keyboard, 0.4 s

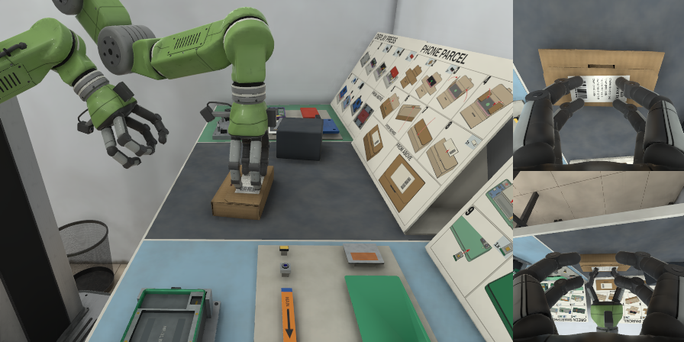R -205 249 618, 61 79 -11, 18 0 98, 42, tips 19 -29 130, 18 29 131, -18 29 130, -18 -29 130. L -16 292 603, 0 100 0, 19 0 98, 44, tips 18 30 147, 18 -29 147, -18 -29 146, -18 30 146. Base. Camera 1160, -1 42 91, 100 2 0

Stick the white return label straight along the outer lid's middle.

R> x1 L> f3 w1 x1 thumb 0 -1 0 index 0 -1 0 middle 0 -1 0
